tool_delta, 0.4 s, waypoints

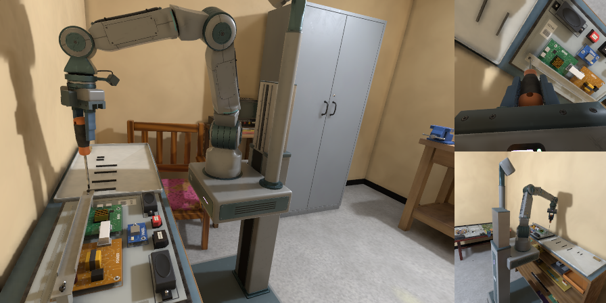R -361 186 640, 0 100 -3, 89 -1 -46, 31. Base. Camera 417, 3 30 95, 100 -9 0

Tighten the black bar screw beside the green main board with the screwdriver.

R497495499497501393491 B500500500
